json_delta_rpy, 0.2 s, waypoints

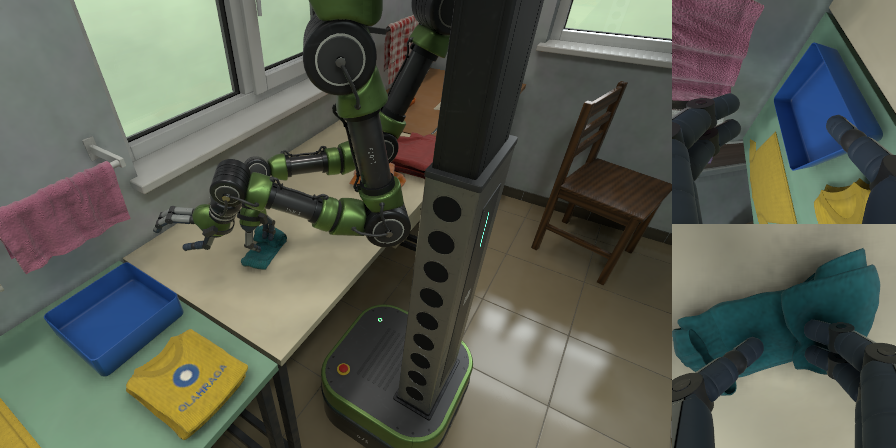R 399 190 187, 2 -19 -98, 12 -98 19, 33, tips 0 -26 146, 12 24 147, -12 24 147. L 415 436 376, 78 45 -44, -29 -37 -88, 70, tips 0 44 146, 12 -44 147, -12 -43 147. Base. Camera -327 809 979, 46 -63 -62, -82 -57 -3

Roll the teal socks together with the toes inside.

{"right": {"position": {"x": -0.6, "y": 4.4, "z": 4.0}, "rotation": {"roll": 8.1, "pitch": 0.9, "yaw": 0.1}, "grip": 0.33, "thumb": {"thumb_x": 0.0, "thumb_y": -4.1, "thumb_z": 0.0}, "index": {"index_x": 0.0, "index_y": 4.6, "index_z": 0.0}, "middle": {"middle_x": 0.0, "middle_y": 4.6, "middle_z": 0.0}}, "left": {"position": {"x": 0.0, "y": -0.1, "z": 0.0}, "rotation": {"roll": -0.1, "pitch": 0.3, "yaw": -0.2}, "thumb": {"thumb_x": 0.0, "thumb_y": -0.2, "thumb_z": -0.4}, "index": {"index_x": 0.0, "index_y": -0.3, "index_z": -0.1}, "middle": {"middle_x": 0.0, "middle_y": -0.4, "middle_z": 0.1}}, "base": {"forward": 0.1, "left": -0.2, "turn_left": 0.0}}
